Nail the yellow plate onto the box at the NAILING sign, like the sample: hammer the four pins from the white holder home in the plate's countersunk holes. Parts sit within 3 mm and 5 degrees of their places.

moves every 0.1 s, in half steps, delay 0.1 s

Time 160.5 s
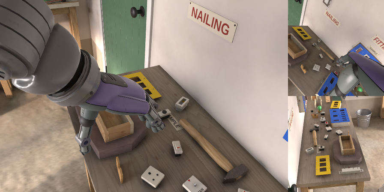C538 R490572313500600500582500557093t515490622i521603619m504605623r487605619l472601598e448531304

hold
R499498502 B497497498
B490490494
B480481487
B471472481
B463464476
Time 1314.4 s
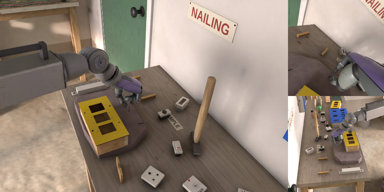C538 R490632404500600500590500543000t515535621i516560622m506536587r491532579l482532570e448580372

R498512499
hold
hold
R499498497
hold
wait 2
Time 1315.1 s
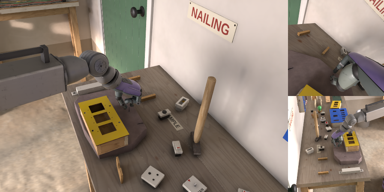C538 R490635404500600500590500543000t515535621i516560622m506536587r491532579l482532570e448582372

hold
hold
R501496498
hold
R499496497
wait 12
R498496496
hold
hold
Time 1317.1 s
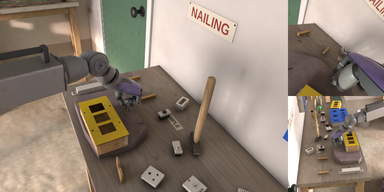C538 R490634404500600500590500543000t515535621i516560622m506536587r491532579l482532570e448582372

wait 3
R499502497
R499504497
R498506499
R498506499
R499506497
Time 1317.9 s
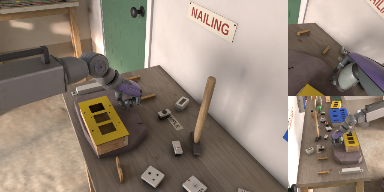C538 R490636404500600500590500543000t515535621i516560622m506536587r491532579l482532570e448582372

R499506497
hold
hold
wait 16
Rt500502501i499505501
Rt500504501i499504501
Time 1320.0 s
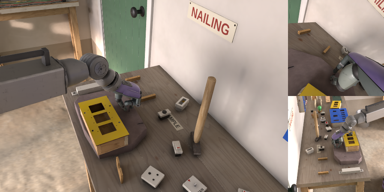C538 R490637404500600500590500543000t515535622i516560622m506536587r491532579l482532570e448584372

hold
Rt500506500i500497500
Rt500506499i501496499
Ri501495499
hold
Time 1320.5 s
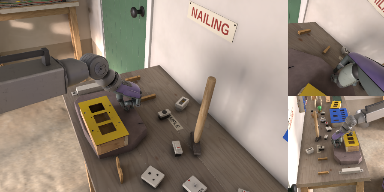C538 R490637404500600500590500543000t516540623i516561622m506537587r491532579l482532570e448584372

Ri499504501
hold
Ri499503501
Ri500498499
Ri501496499
Rt499501500i500499500
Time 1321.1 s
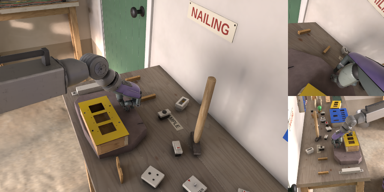C538 R490637404500600500590500543000t516541623i516561622m506537587r491532579l482532570e448584372

Rt499501499i499504501
Ri499504501
Ri500499500
Rt500501499i501496499
Rt499500500i501495499
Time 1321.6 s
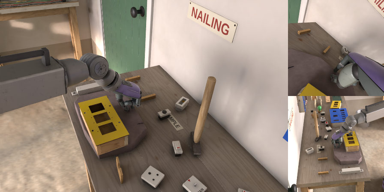C538 R490637404500600500590500543000t516540622i516563622m506537587r491532579l482532570e448584372

hold
Rt499500500i499504501
hold
Ri499503501
Ri500498500
Ri501496499
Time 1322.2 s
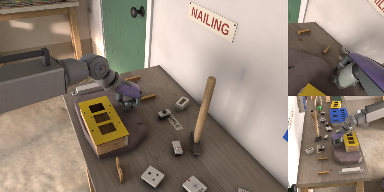C538 R490637404500600500590500543000t515539622i516563622m506536587r491532579l482532570e448584372

Ri501495499
hold
Ri499504501
hold
Ri500501500
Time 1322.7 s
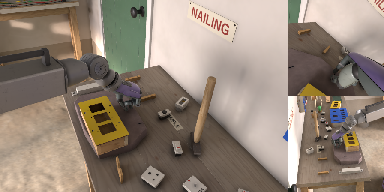C538 R490637404500600500590500543000t515539622i516560622m506536587r491532579l482532570e448584372

Ri501496499
Ri501497500
Ri499504501
Ri499504501
Ri499500500
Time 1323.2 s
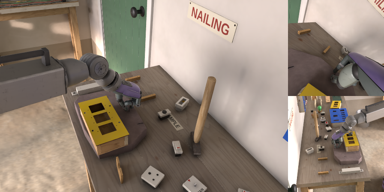C538 R490637404500600500590500543000t515539622i516561622m506536587r491532579l482532570e448584372

Ri501496499
Ri501495499
hold
Ri499504501
Ri499503501
Ri500499500
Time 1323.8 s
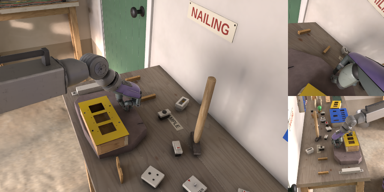C538 R490637404500600500590500543000t515539622i516558622m506536587r491532579l482532570e448584372

hold
Ri501496499
Ri501496499
hold
Ri500499500
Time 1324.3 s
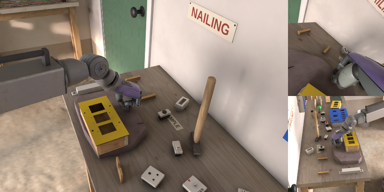C538 R490637404500600500590500543000t515539622i517556621m506536587r491532579l482532570e448584372

hold
Ri500499500
Rt500502499i499500500
Rt500506498i500496499m500499497r500499497l500500498
Rt500506498m500498496r500499496l501499497
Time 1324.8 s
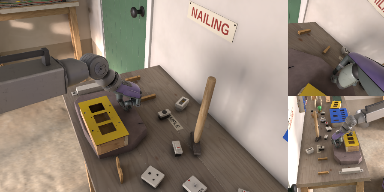C538 R490637404500600500590500543000t515539622i517555621m506536587r491532579l482532570e448584372

Rt500507498i501495499m500498496r500499496l501499497
Rt501512496i502491497m500498496r500499496l502499496
Rt501514495i502490496m500498496r500499496l502500496
Ri501490496m500498496r500499496l502500496
Rt501514495i501490496m501498496r500499496l501500496
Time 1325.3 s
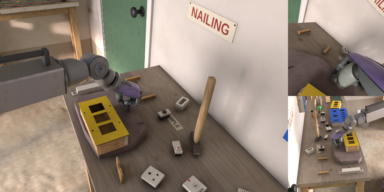C538 R490637404500600500590500543000t516541622i518551620m506536584r491530574l483531565e448584372

Rm501498496r500499496l501499496
Rt501510497i501494498m500498496r500499496l500499496
Rt500505498i500498499m500499496r500499496l500500498
Ri501498499m500499496r500500497l500501501
Rm500499496r500501499l500501503
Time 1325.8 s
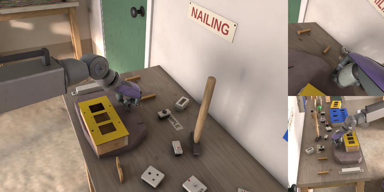C538 R490637404500600500590500543000t515541622i517552620m506535581r492529569l483530559e448584372

Rm500498497r500501500l500501504
Rr500501501
Ri500497499l500500503
Rt500501500i499505501m500502508r499502509l499501510
Ri499503501
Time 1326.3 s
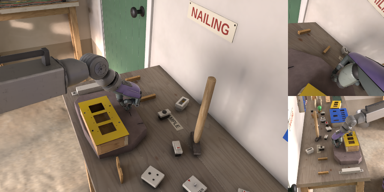C538 R490637404500600500590500543000t515542622i518553620m506534578r492530570l483531562e448584372

R499496497i498511502
R499486497t499502500
R501472496i499506501
R503456492i499503501
R506446487
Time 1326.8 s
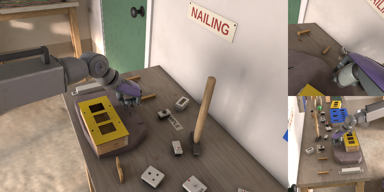C538 R490635404500600500590500543000t516541623i516564622m506536585r491532579l482532571e448582372

R515442477i500499500m500500502
R522442467i500497500
R522456467i501496499
R514470476i501496499
R509484487t498503499i500498500
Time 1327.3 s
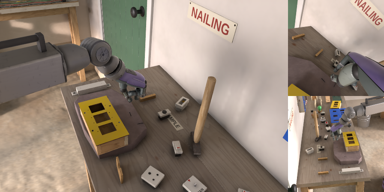C538 R494622399500600500590500543000t516541623i516563622m506537586r491532579l482532571e451571367

Rt498501499i499503501
R499496497
Ri500499500
Rt499501499i501496499
Rt499500499
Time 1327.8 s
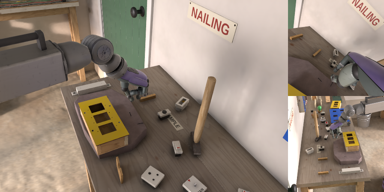C538 R495620397500600500590500543000t515540622i516563622m506537586r491532579l482532571e452570366

Ri500497499
Rt499500500i499504501
Rt499499500i499506501
Ri499504501
Ri500499500
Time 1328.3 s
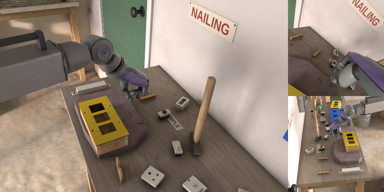C538 R495620397500600500590500543000t515539622i516564622m506536586r491532579l482532571e452570366

hold
Ri501496500
Ri501495499
hold
Ri500496499
hold
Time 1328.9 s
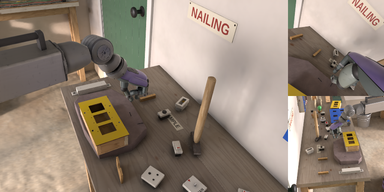C538 R495620397500600500590500543000t515539622i517558621m506536587r491532579l482532571e452570366

Ri500499500
Ri500499500
Ri500498500
Rt499499500i500499500
Rt499491502i499510502
Rt499475503i498527502
Rt500461502i499538500
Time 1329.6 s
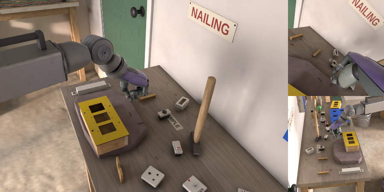C538 R495620397500600500590500543000t514536622i517557621m506536587r491532579l482532571e452570366

Rt501461499i500535497
Rt501475497
Rt501487497i500512497
hold
hold
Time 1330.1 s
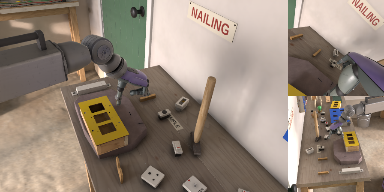C538 R495620397500600500590500543061t515492623i516600620m506536587r491532579l482532571e452570366

R501498496500492500500t500502499i500496501
R504500493500484500500t500506500i500493502
R507500490499474502500t500509500i500490503
R507500490496466502500t500511500
R508500488496462502500t500510498i500493499
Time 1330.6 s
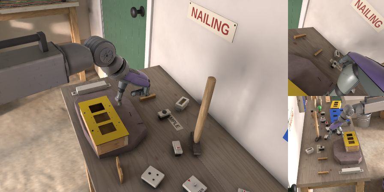C538 R496621397500600499585501552056t515496622i516596621m506536587r491532579l482532571e454570364

R509502489496460502500t500511491i500492493
R509502489498460503500t500511487i500490487
R508502488498460503500t501509487i501490485
R508502488496462502500t501509491i501490490
R508502488496462502500t501509494i501490495
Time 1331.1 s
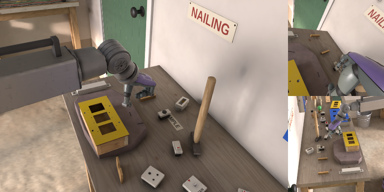C538 R498622395499600496563504577031t516513610i516582610m506536587r491532579l482532571e463570359

R507502490496462502500t501510496i501490498
R508500488496460502500t501510498i501491499
R508500488496460502500t501511499i502490499
R509500489496462502500t500510500i501490499
R508502488496462502500i500495500
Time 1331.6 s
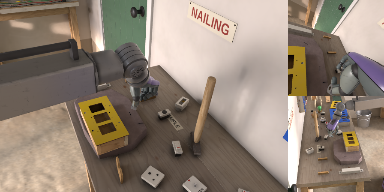C538 R500623392499600491534508594009t517528604i518567605m506536587r491532579l482532571e473570356

R508502488496462502500i500499500
R507502490498462503500t500498499i501495498m500500499r500499498l501500499
R507504490496462502500t500495500i500498500m500500501r500500499l501501500
R507514490496464502500t500498500i500499500m500500501
R507526490496468502500t500503500i500501500
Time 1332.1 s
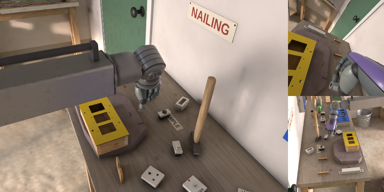C538 R502624390501599488501512599000t517532604i519559604m506536586r491531578l482532570e483570356

R503536492499480502500t501506497i501494496m500499497r500499497l501500499
R501542496499490502500t500501500i500501500m500500499r500499499l500500501
R499544497500498500500t500501500i500500501l500500501
R499544497i499503502
R499540497
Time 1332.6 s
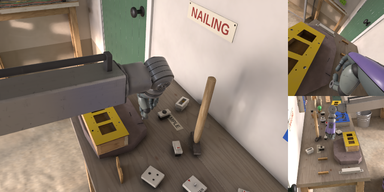C538 R503633389502599487485513598000t518535603i519559603m506536586r491531578l482532570e488578356

R498530499m500500501
R498516499
hold
hold
hold
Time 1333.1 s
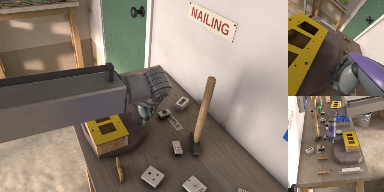C538 R503640389502599487486513598000t517536603i519560604m506536587r491531578l482532570e488584356

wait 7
R499502497
R499506497
R499510497
R498508499
R498504499
